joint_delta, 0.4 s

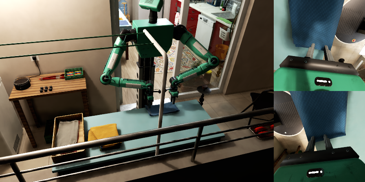R joints 31 33 -75 111 32 -86 -17, 402 -107 836, 10 -1 -99, 99 0 10, 31. L joints 58 35 -108 113 42 -70 2, 396 121 837, 11 0 -99, -99 1 -11, 33. Torso joints 809. Base. Camera 1773 -547 2013, -79 19 -58, 23 97 1

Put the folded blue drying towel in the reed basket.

R452540454591282519581510 L454517465584247425623508 B500500500
